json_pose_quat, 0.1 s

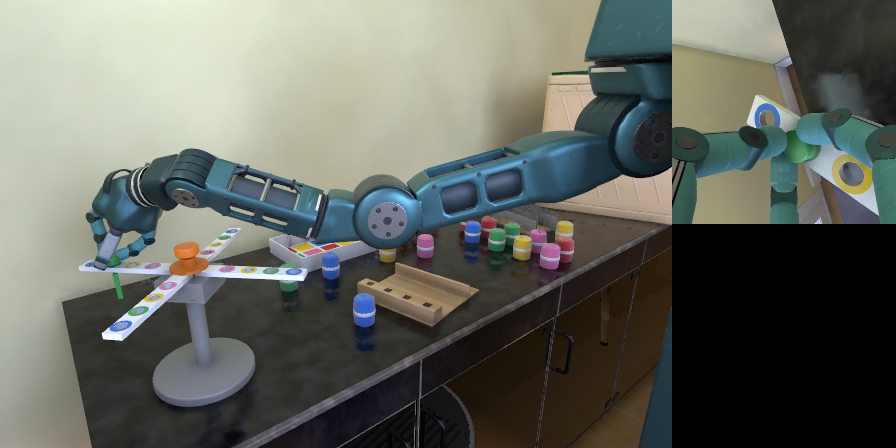R 464 672 218, 46 43 -78, -56 -53 -63, 12, tips 0 -7 146, 16 9 151, -15 9 151. Base. Camera -291 598 475, 87 -39 -32, -42 -91 -4
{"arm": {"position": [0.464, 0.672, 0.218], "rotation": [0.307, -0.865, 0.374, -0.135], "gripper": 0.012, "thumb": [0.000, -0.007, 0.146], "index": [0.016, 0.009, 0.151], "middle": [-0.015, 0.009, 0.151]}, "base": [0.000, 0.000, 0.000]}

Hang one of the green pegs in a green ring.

{"arm": {"position": [0.466, 0.673, 0.208], "rotation": [0.303, -0.866, 0.375, -0.133], "gripper": 0.000, "thumb": [0.000, -0.008, 0.146], "index": [0.000, 0.000, 0.143], "middle": [0.000, 0.000, 0.143]}}
